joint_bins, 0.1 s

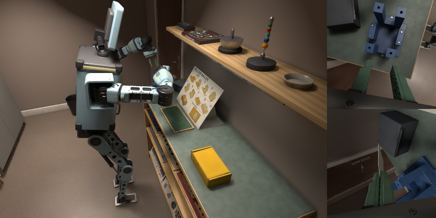R joints 97 17 -86 103 42 -46 139, 516 124 196, 53 68 -50, -31 -40 -87, 0. L joints 77 65 -40 113 93 -100 -44, 437 331 219, 17 -25 -95, -98 -6 -16, 34. Torso joints 487. Base. Camera 96 -1277 848, 21 81 -55, 96 -27 -3

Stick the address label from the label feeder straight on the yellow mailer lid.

128 129 128 128 128 128 128 0 128 128 128 128 128 128 129 78 128 128 127 128
